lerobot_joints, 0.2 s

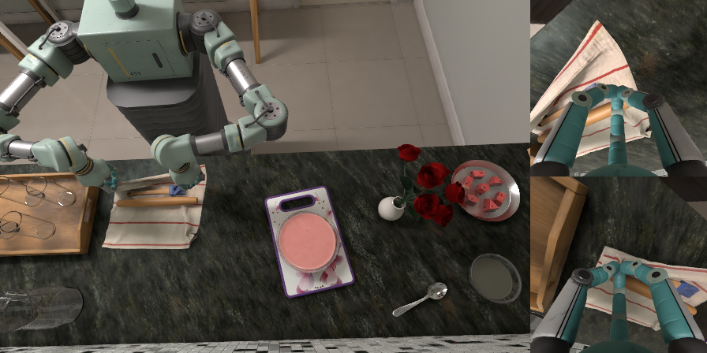R joints 89 38 -86 115 -127 115 131, 439 -152 987, -1 0 -100, 3 100 0, 1, tips 0 -6 147, 7 6 147, -8 6 147. L joints 89 33 -88 112 -127 113 131, 448 122 974, 0 0 -100, 3 100 0, 0, tips 0 4 147, 6 -4 146, -4 -5 147. Torso joints 384. Base. Camera 799 378 1899, -36 -2 -93, 6 100 -4
{"right_j1.pos": 89.3, "right_j2.pos": 37.7, "right_j3.pos": -85.6, "right_j4.pos": 115.5, "right_j5.pos": -126.9, "right_j6.pos": 115.1, "right_j7.pos": 131.3, "right_grip.pos": 1, "right_thumb_x.pos": 0.0, "right_thumb_y.pos": -5.9, "right_thumb_z.pos": 147.2, "right_index_x.pos": 7.3, "right_index_y.pos": 6.2, "right_index_z.pos": 146.9, "right_middle_x.pos": -8.3, "right_middle_y.pos": 6.2, "right_middle_z.pos": 147.1, "left_j1.pos": 88.8, "left_j2.pos": 32.8, "left_j3.pos": -87.5, "left_j4.pos": 112.3, "left_j5.pos": -127.1, "left_j6.pos": 112.6, "left_j7.pos": 130.9, "left_grip.pos": 0, "left_thumb_x.pos": 0.0, "left_thumb_y.pos": 4.1, "left_thumb_z.pos": 146.5, "left_index_x.pos": 6.2, "left_index_y.pos": -3.7, "left_index_z.pos": 145.9, "left_middle_x.pos": -4.1, "left_middle_y.pos": -5.1, "left_middle_z.pos": 147.3, "t1.pos": 383.7, "forward.pos": 0.0, "left.pos": 0.0, "turn_left.pos": 0.0}

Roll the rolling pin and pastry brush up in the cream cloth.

{"right_j1.pos": 88.9, "right_j2.pos": 35.9, "right_j3.pos": -87.1, "right_j4.pos": 107.0, "right_j5.pos": -127.4, "right_j6.pos": 113.0, "right_j7.pos": 125.7, "right_grip.pos": 24, "right_thumb_x.pos": 0.0, "right_thumb_y.pos": 21.1, "right_thumb_z.pos": 128.5, "right_index_x.pos": -23.1, "right_index_y.pos": -12.7, "right_index_z.pos": 120.2, "right_middle_x.pos": 24.0, "right_middle_y.pos": -13.8, "right_middle_z.pos": 119.3, "left_j1.pos": 88.7, "left_j2.pos": 31.3, "left_j3.pos": -88.5, "left_j4.pos": 105.7, "left_j5.pos": -127.1, "left_j6.pos": 111.1, "left_j7.pos": 126.5, "left_grip.pos": 3, "left_thumb_x.pos": 0.0, "left_thumb_y.pos": -4.9, "left_thumb_z.pos": 140.5, "left_index_x.pos": -5.8, "left_index_y.pos": 2.3, "left_index_z.pos": 137.9, "left_middle_x.pos": 8.9, "left_middle_y.pos": 3.9, "left_middle_z.pos": 137.3, "t1.pos": 383.7, "forward.pos": 0.1, "left.pos": -0.1, "turn_left.pos": 0.0}
